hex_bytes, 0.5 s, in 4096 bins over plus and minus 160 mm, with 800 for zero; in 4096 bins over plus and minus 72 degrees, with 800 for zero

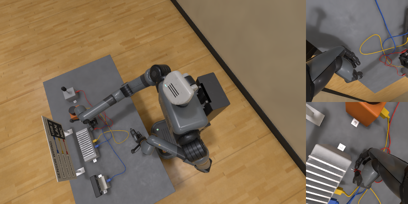R -505 1244 257, 27 64 -72, -15 77 62, 0, tips 16 33 108, 25 54 110, 6 45 63, -14 43 56. L -196 1185 230, -59 11 80, -2 -99 12, 22, tips 17 -28 123, 25 -66 125, 6 -66 125, -13 -41 66. Base. Camera 1287, -3 93 36, 100 4 0

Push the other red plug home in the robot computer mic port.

83C8058057FE7F4821FFF800800800800800800800800800800800800800800800800800800C56800800800800800800800800800800800800800800800
